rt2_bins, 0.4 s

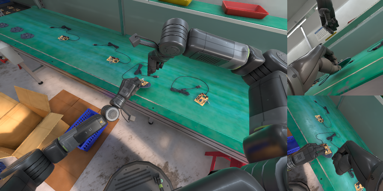R 495 -184 157, -9 15 -98, 96 -25 -12, 0, tips 21 44 80, 17 48 125, 6 43 74, -10 40 66, -22 39 60. L 547 -154 46, 58 -69 -43, -27 34 -90, 0, tips 18 -28 127, 20 -39 109, 6 -38 106, -9 -33 67, -19 -33 63. Camera 147 -27 510, 55 -22 -81, -30 -95 5

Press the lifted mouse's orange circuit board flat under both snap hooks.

0 128 128 128 128 128 128 255 128 128 128 128 128 128 128 128 128 128 128 128 128 128 128 128 127 118 128 128 128 255 128 128 128 128 128 128 128 128 128 128 128 128 128 128 128
